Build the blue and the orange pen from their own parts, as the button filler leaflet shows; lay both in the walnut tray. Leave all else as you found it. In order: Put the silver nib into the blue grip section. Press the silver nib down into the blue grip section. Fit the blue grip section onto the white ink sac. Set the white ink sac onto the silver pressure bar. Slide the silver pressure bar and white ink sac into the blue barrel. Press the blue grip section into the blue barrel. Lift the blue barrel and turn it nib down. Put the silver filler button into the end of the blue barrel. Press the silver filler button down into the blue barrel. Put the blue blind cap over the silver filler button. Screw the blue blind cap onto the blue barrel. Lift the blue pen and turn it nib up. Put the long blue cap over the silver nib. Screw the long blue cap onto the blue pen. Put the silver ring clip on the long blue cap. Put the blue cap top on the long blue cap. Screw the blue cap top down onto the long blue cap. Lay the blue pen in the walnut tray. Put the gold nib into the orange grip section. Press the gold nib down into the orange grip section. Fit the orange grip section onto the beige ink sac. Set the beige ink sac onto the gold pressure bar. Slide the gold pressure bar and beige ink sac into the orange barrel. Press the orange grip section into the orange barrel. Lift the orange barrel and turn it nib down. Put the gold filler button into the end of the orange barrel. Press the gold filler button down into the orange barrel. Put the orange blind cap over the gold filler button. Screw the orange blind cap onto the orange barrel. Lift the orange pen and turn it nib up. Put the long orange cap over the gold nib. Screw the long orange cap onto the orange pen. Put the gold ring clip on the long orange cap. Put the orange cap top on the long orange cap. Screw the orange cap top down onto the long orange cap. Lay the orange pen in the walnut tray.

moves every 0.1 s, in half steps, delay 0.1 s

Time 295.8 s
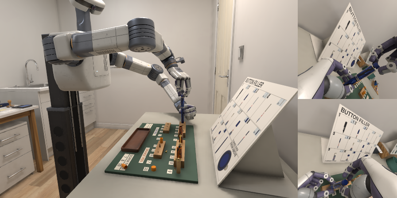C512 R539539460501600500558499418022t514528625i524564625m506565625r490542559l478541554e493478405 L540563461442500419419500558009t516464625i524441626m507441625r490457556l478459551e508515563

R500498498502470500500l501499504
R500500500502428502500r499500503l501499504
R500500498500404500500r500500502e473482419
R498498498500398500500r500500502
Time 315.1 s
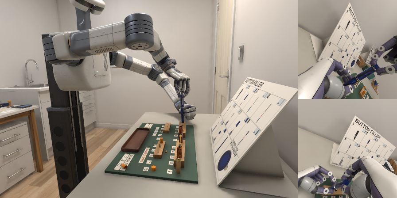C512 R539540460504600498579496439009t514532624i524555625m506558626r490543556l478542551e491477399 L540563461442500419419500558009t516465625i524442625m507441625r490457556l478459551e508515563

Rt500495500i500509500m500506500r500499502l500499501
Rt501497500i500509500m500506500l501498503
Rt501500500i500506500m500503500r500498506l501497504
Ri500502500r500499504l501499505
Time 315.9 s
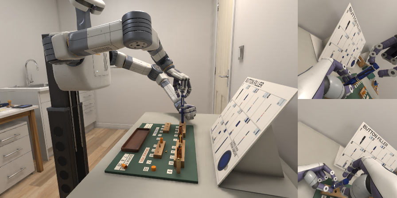C512 R538540461503600497593496464020t515529624i524565625m506564626r490541563l479539557e490476395 L540563461442500419419500558009t516465625i524441625m507441625r490457556l478459551e508515563

R498500498498392502500r500500502l501500502e459496419
R500500500498398502500r500500502
R500498500498408502500l500500501e470484455
R500498500500440502500r500500501
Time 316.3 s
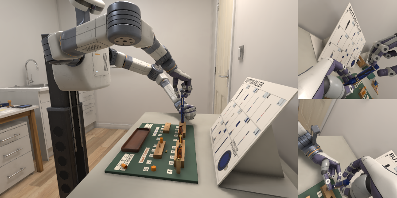C512 R538540460503600496593499537020t515529624i524565625m506564626r490541565l479539559e482475379 L540563461442500419419500558009t516465625i524441625m507441625r490457556l478459551e508515563

R502498498502476500500
hold
hold
R500500498504486503500
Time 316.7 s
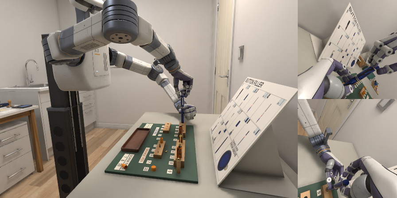C512 R538540460503600497584499554020t515529624i524565625m506564626r490541566l478539560e480473376 L540563461442500419419500558009t516465625i524441625m507441625r490457556l478459551e508515563

R503500496505470505500
R503498496504452503500
R500500498502436500500
R500500500500430500500
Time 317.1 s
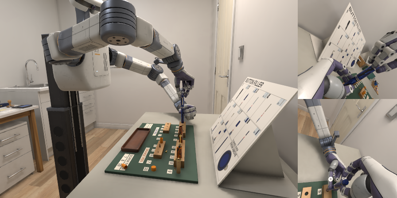C512 R538540460501600500568499574020t515529624i524565625m507564626r490541566l478539560e478475374 L540563461442500419419500558009t516465625i524441625m507441625r490457556l478459551e508515563

R502500500498426500500
R500500500498422500500
R500502500500414500500
R500500500500406500500
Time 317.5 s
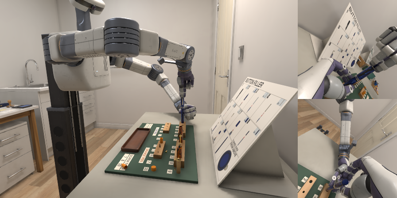C512 R539540459501600500519500598020t515529624i524565625m506564626r490541566l478539560e480485375 L540563461442500419419500558009t516465625i524441625m507441625r490457556l478459551e508515563

R500500500498400500500
R500500502498396500500e543508593
R500502502498396500500
R502500502498396498500
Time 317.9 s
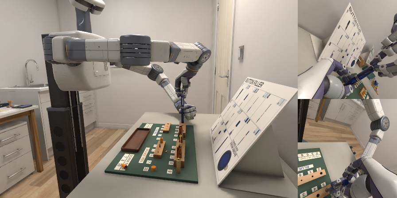C512 R539540460501600501450500586020t515529624i524565625m506564626r490541566l478539560e488492390 L540563461442500419419500558009t516465625i524441625m507441625r490457556l478459551e508515563

R500500500498418500500
R500498500496458499500
hold
hold
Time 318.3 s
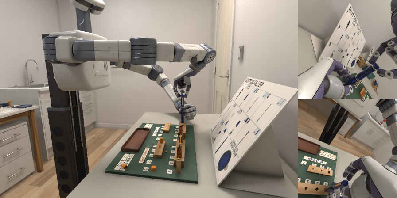C512 R539540460501600501416500554020t515529624i524565625m506564626r490541566l478539560e493491407 L540563461442500419419500558009t516465625i524441625m507441625r490457556l478459551e508515563

Rt500505500i500496500m500494500
R502502500500500500500
Rt500505500i500495500m500494499
R500500500t500505500i500495500m500494499
